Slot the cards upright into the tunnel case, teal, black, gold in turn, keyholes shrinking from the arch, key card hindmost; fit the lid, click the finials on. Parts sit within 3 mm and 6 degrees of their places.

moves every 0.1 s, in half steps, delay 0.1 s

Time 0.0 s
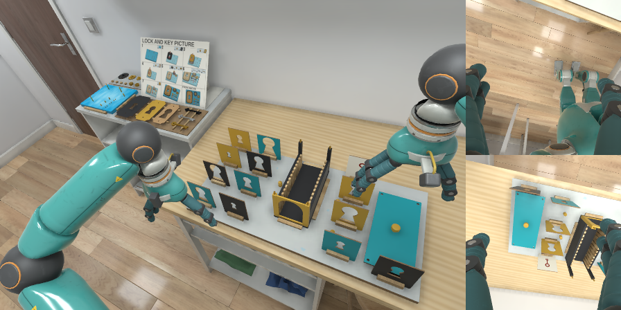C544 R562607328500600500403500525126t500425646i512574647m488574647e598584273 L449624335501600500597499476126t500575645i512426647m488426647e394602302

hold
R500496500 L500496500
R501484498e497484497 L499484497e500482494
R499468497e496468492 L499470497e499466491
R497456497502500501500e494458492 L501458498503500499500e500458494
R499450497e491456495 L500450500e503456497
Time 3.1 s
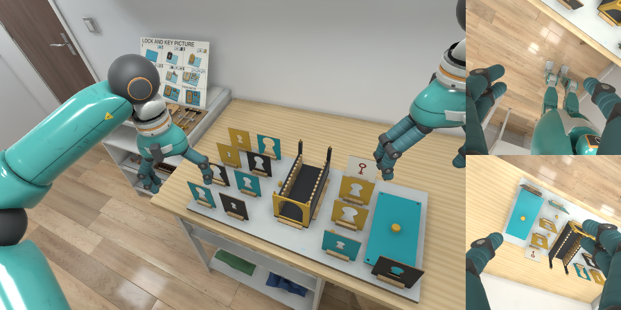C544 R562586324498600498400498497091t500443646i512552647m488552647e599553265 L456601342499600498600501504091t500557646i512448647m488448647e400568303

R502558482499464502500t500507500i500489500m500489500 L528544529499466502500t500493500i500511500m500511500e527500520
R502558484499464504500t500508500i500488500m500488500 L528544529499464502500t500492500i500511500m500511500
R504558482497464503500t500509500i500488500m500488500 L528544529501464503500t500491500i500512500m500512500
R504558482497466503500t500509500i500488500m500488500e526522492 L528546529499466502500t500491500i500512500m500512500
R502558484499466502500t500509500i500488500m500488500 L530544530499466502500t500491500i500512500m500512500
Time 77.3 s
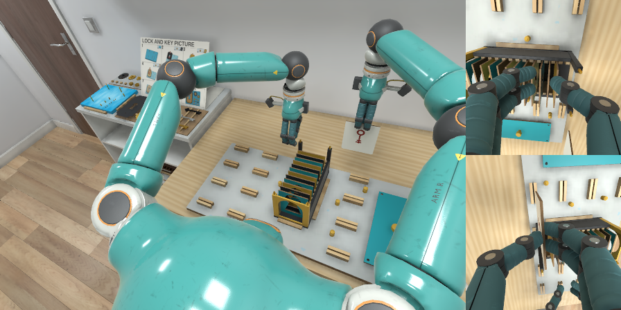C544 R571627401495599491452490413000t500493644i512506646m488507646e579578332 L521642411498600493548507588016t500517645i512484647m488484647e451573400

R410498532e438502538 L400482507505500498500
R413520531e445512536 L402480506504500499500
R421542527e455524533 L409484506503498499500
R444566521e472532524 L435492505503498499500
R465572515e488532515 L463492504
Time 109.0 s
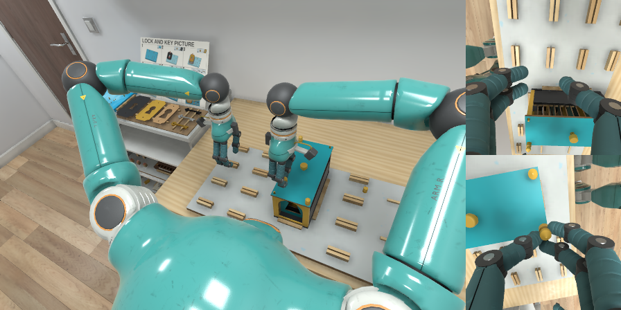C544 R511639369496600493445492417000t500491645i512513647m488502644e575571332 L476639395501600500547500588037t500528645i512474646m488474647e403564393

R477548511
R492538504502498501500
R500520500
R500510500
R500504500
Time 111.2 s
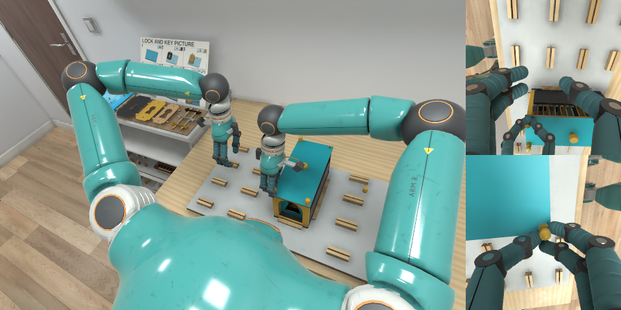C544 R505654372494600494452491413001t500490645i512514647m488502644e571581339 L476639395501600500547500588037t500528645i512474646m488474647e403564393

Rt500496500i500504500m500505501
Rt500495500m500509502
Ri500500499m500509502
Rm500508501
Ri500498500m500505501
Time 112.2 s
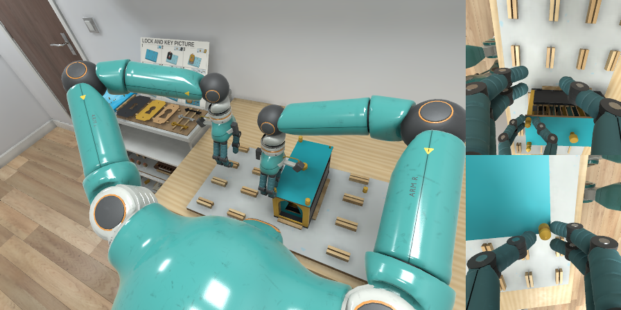C544 R505654372494600494452491413015t500483645i512516647m488515646e571581339 L476639395501600500547500588037t500528645i512474646m488474647e403564393

R498488495517500489500
R496484494522500485500
R496484492526500481500e475452493
R495486490527500482500e471450492
R493490483527500484500
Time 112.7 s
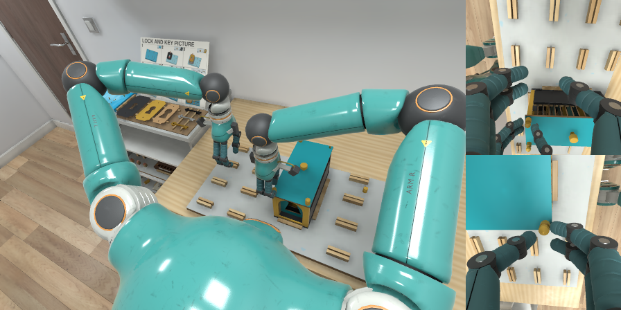C544 R505651372505599510452511413016t500483645i512516647m488516646e568572337 L476639395501600500547500588037t500528645i512474646m488474647e403564393

R493492476526500486500
R497498480519500488500
R498498487513500492500
R498500493
hold
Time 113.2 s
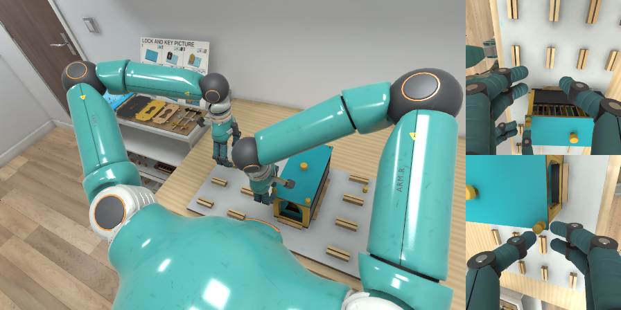C544 R504649367517594531455535418016t500483645i512516647m488516646e560564336 L476639395501600500547500588037t500528645i512474646m488474647e403564393

hold
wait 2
R500506500
R502514501500502500500
R502518501
R500518500
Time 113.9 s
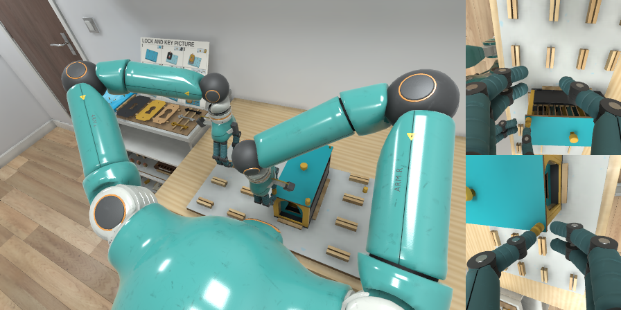C544 R504651367518593531454535418016t500483645i512516647m488516646e560565337 L476639395501600500547500588037t500528645i512474646m488474647e403564393

R498518499
R501522498t500500501
hold
hold
hold
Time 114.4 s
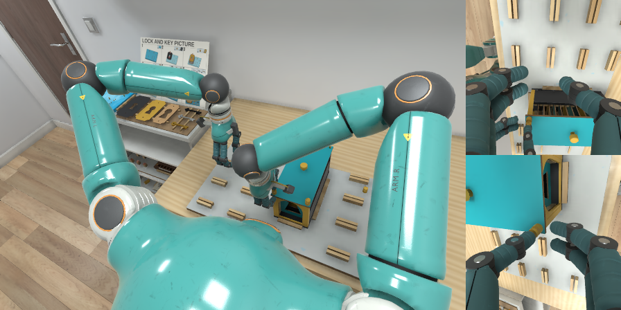C544 R504652367518593533454537419017t500482645i512516647m488516646e559566338 L476639394501600500547500588037t500528645i512474646m488474647e404564393

Rt500502502
R500516500
R502502501
R504484501
R511460504495502502500e516474478
R525442509497506503500t500501500
R552458514495516507500t500500499
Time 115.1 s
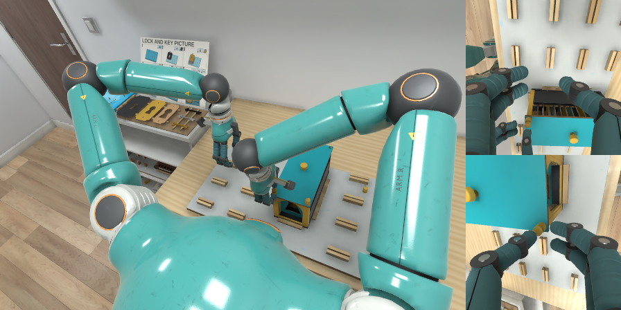C544 R505648368518594530454535419015t500484647i512516647m488516646e561563335 L476639395501600500547500588037t500528645i512474646m488474647e403564393

R581486522492526512500t500499499
R596500527488532515500
R599502531489532513500
R600502529489532513500
R600502529491532514500e554520460
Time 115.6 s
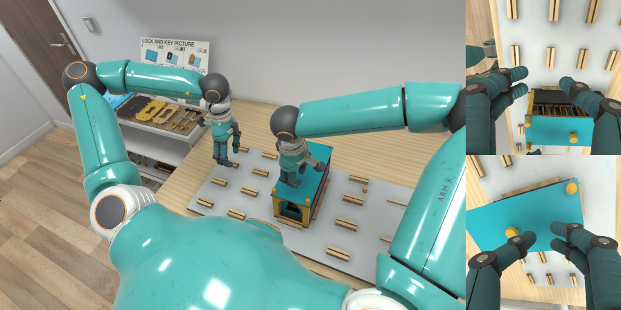C544 R526643373513597520433523430016t500483646i512516647m488516646e580566325 L476639395501600500547500588037t500528645i512474646m488474647e403564393

R600502529491532514500
R600502529492532512500
R600506529490532511500 L500502500
R600504529489532513500
R600502529491532514500
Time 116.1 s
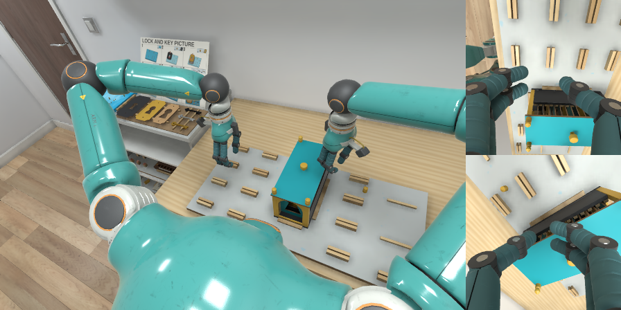C544 R553644380505600508412508453016t500483646i512516647m488516646e592572316 L476639395501600500547500588037t500528645i512474646m488474647e403564393

R598502528491532514500e513518494
R587508524492530512500
R571516521493524508500
R544542513494514504500
R519568507
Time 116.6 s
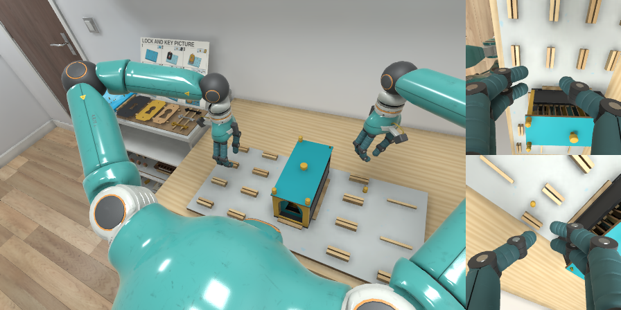C544 R576645386493600500403494477016t500483646i512516647m488516646e596579315 L476639394501600500547500588037t500528645i512474646m488474647e403564393

R506590502
R500600500e505542510
R498602499e502542511
R500594500502500501500e500542511
R500570500
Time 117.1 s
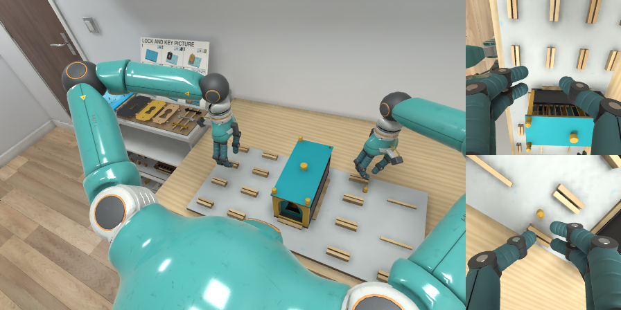C544 R580669388492600498402492481016t500483646i512516647m488516646e597591318 L476639394501600500547500588037t500528645i512474646m488474647e403564393

R500542500
R500524500
R500510500
hold
R500500500
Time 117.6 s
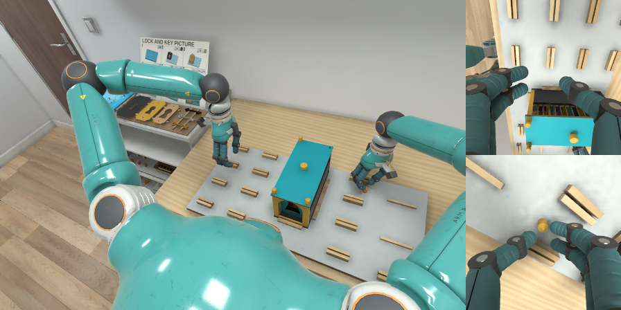C544 R580681388492600499402492481016t500483646i512516647m488516646e597597320 L476639395501600500547500588037t500528645i512474646m488474647e403564393

hold
hold
R500512500
R500522500
R499528502
R499524502
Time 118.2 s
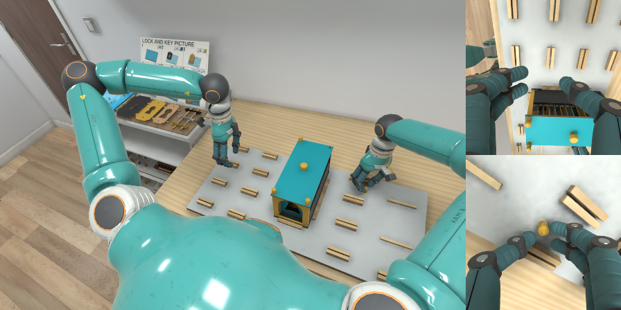C544 R581684388492600499402492481016t500483646i512516647m488516646e597598320 L476639394501600500547500588037t500528645i512474646m488474647e403564393

R500514500
R502504501
hold
Rt500505500i500495500m500496500
hold
Rt500505500i500494500m500496500
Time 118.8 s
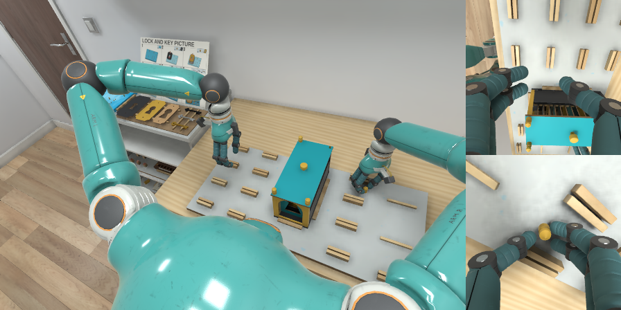C544 R581686388492600499402492481015t500483646i512516647m488516646e597600321 L476639394501600500547500588037t500528645i512474646m488474647e403564393

Rt500506500i500497500m500495500
Rt500500499i500499499
Rt500500499m500495500
Rm500495500
Rm500498500
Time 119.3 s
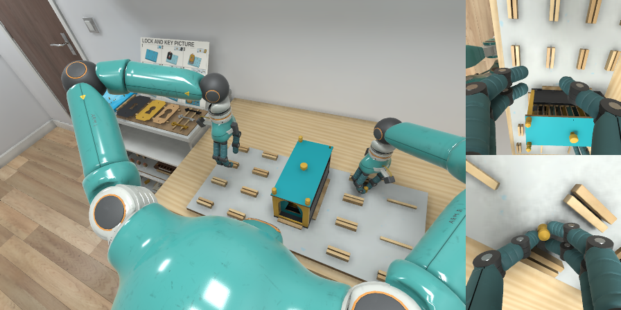C544 R581686388492600499402492481007t500487646i512513647m488509646e597600321 L476639394501600500547500588037t500528645i512474646m488474647e403564393

Rt500505498i500496499m500499499
Rt500509497i500493498m500497498
Rt500511496i500491497m500495497
Ri500490496
Ri500489496m500496499
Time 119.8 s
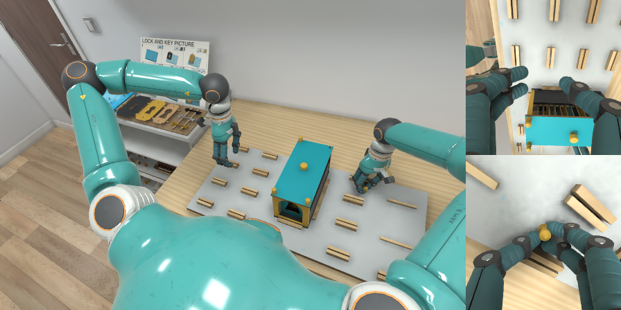C544 R581686388492600499402492481001t500490645i512513647m488504645e597600321 L476639394501600500547500588037t500528645i512474646m488474647e403564393

hold
Ri500488496
Rm500499499
R500498500
R500484500
R499464502
R496432505e499460497
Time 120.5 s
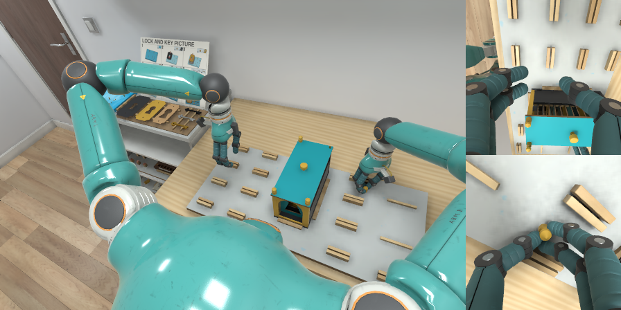C544 R581685388492600499402492481000t500490645i512512647m488501644e597600320 L476639395501600500547500588037t500528645i512474646m488474647e403564393

R491410507e494450498
R482408515498494499500e488456504
R476418521497488501500e480464514
R473440522497478501500
R472450524500468500500
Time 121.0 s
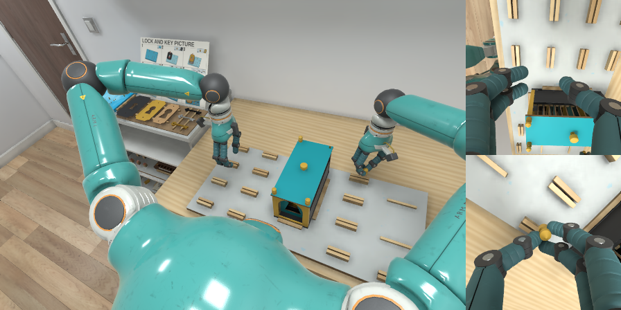C544 R577664391492600498403491477000t500490645i512512647m488501644e595589321 L476639394501600500547500588037t500528645i512474646m488474647e404564393

R471464524500462500500
R469468527500462500500
R466470530500462500500
R463472534501462498500
R461474533501464498500
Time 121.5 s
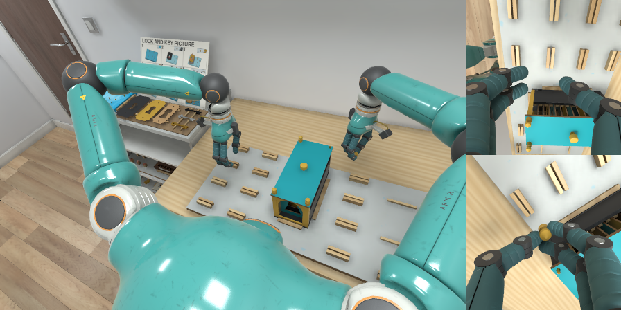C544 R569653398493600495416491446000t500490645i512512647m488501644e587587329 L476639394501600500547500588037t500528645i512474646m488474647e403564393

R460476535500464500500e454496535
R460476535500464500500t500507497i500488494e449494535
R461476533502464501500e452498534
R467486529502466501500e457502527
R476496521501472498500
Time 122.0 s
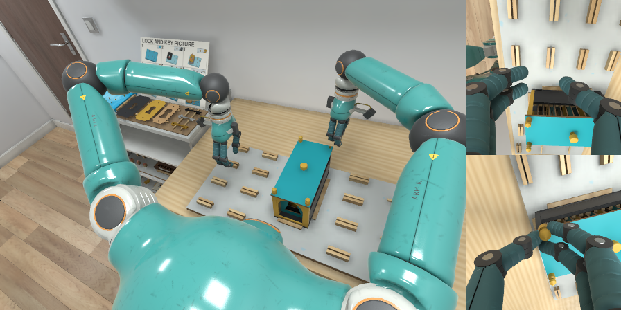C544 R558646408495600493440492420000t500490645i512512647m488501644e575586338 L476639395501600500547500588037t500528645i512474646m488474647e403564393

R485510514501484498500
R491522507
R497520503
R499510502
hold
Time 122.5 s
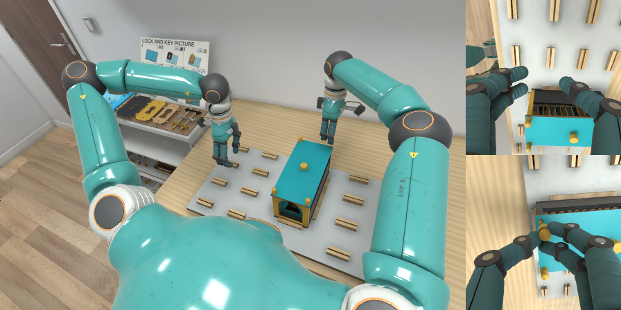C544 R554649411497600493451492413000t500490645i512512647m488501644e569588342 L476639395501600500547500588037t500528645i512474646m488474647e404564393

hold
hold
R502510501499500504500
R504520499499500508500
R504520499499500508500
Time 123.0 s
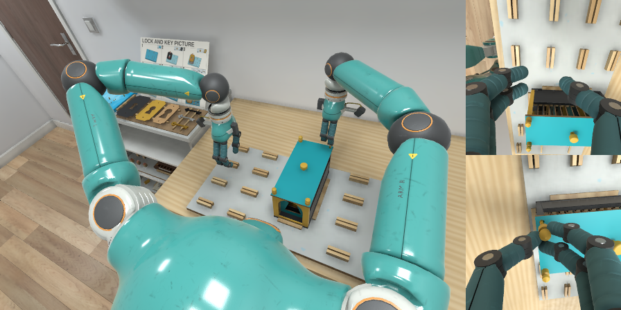C544 R554650411495600493451491413000t500490645i512512647m488501644e569589342 L476639394501600500547500588037t500528645i512474646m488474647e404564393

R502514501
R499512502
R500510500
R500506500
hold
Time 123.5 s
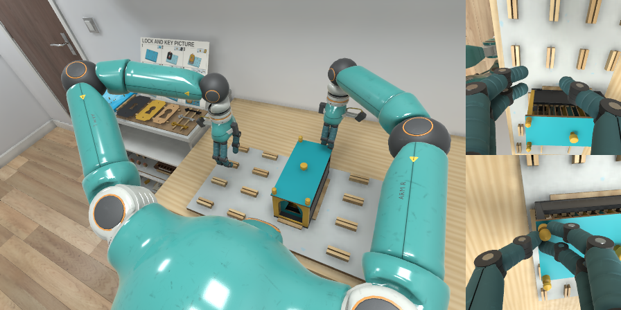C544 R555654411492599493452490413000t500490645i512512647m488501644e570592342 L476639395501600500547500588037t500528645i512474646m488474647e404564393

hold
hold
Rt500503499i500494498
Rt500499500i500499500m500499500
Rt500499500i500501500m500502500
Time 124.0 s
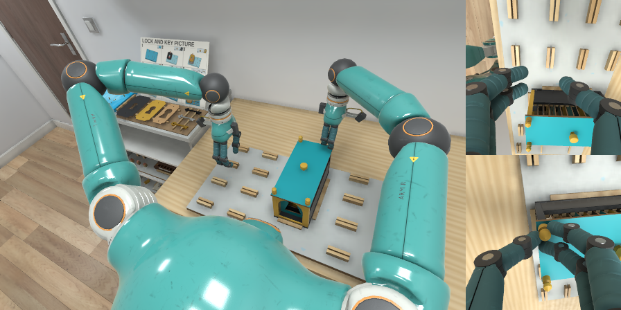C544 R555654411492599493452490413000t500490645i512512647m488501644e570592342 L476639395501600500547500588037t500528645i512474646m488474647e404564393

Rt500498500i500503500m500503501
Rt500497499i500504499m500505500
Rt500496499m500505500
Rt500497500i500502500m500508501
Rt500498501i500499500m500508502
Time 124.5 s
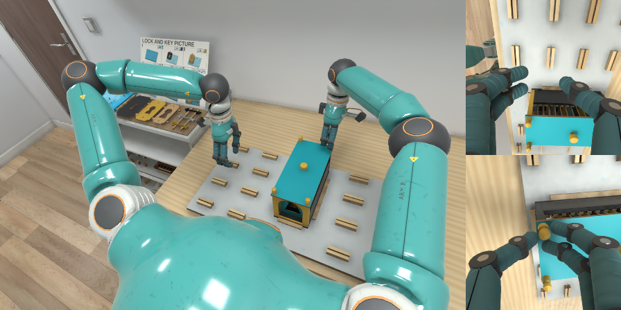C544 R555654411492599493452490413009t500485644i512517646m488506644e570592342 L476639394501600500547500588037t500528645i512474646m488474647e404564393

Ri500499500m500508502
Rt500499501i500499500
R500500500503500499500m500504501
R499496497506500496500
R499490497512500491500
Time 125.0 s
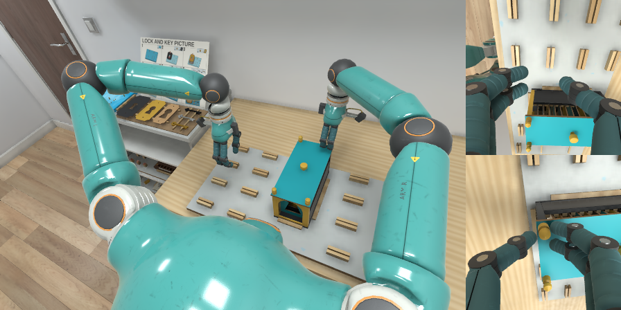C544 R554654411493600494452491413015t500483646i512516646m488515646e571592342 L476639395501600500547500588037t500528645i512474646m488474647e404564393

R497486497520500486500
R496484492526500481500e534458470
R497484490528500480500e530454468
R494486487527500482500e526458467
R492488480527500484500
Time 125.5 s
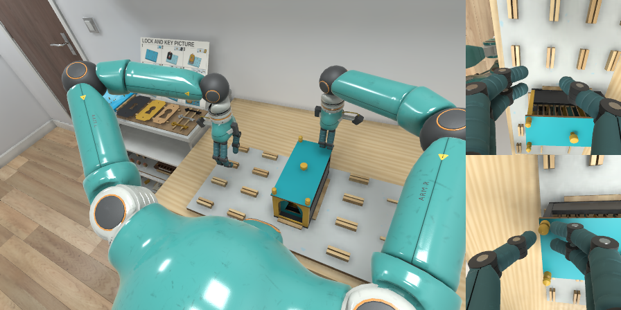C544 R554651410507599512452514413015t500483646i512516646m488516646e578583335 L476639394501600500547500588037t500528645i512474646m488474647e403564393

R493492476524500487500
R496498482518500491500
R499500491510500495500
R499500496
hold
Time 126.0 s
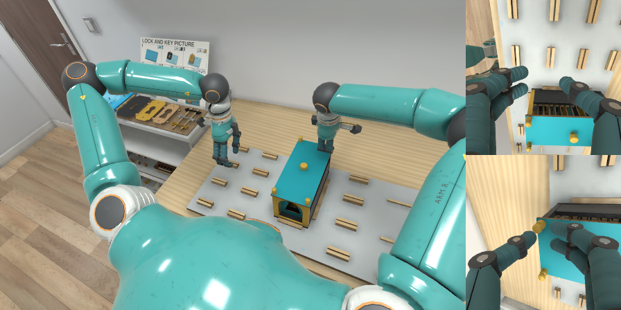C544 R553649406518593531455536418015t500483646i512516646m488516646e583577328 L476639394501600500547500588037t500528645i512474646m488474647e403564393

hold
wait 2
R502508501
R502514501499500502500
R502514501
R502512501
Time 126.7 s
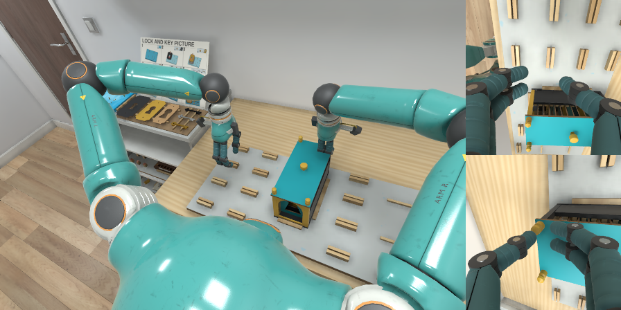C544 R553650406517594531455535418015t500483646i512516646m488516646e584578328 L476639394501600500547500588037t500528645i512474646m488474647e403564393

R500514500
R500516500
R500520500
R500524500
hold
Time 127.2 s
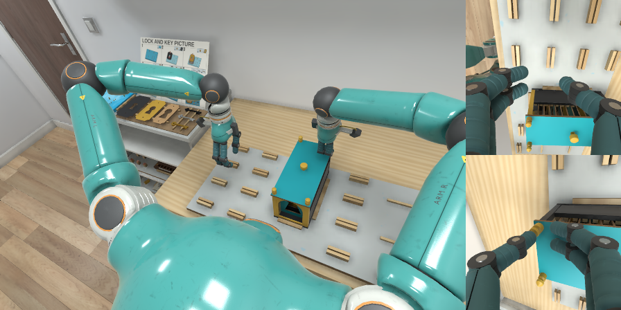C544 R553652407517593532454536419016t500483645i512516646m488516646e584579329 L476639394501600500547500588037t500528645i512474646m488474647e403564393

R501520496496500501500
hold
hold
R503506499
R503490499t500495501i500505500m500506500
R508462496t500488500i500510500m500510500e500476489
